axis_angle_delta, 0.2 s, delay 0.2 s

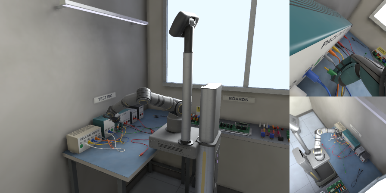R 508 83 52, 15 5 -99, -4 -100 -5, 7, tips 12 29 104, 17 49 105, 4 48 104. Base. Camera -379 1133 625, 51 -83 -22, -86 -51 -2

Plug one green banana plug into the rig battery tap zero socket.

position: 1.9 0.1 0.0; rotation: 0.02 0.68 -0.73 2.1; gripper: 0.0; thumb: 0.2 1.4 -0.5; index: 0.0 -0.8 -0.3; middle: 0.0 -0.5 -0.2
base: 0.0 0.0 0.0
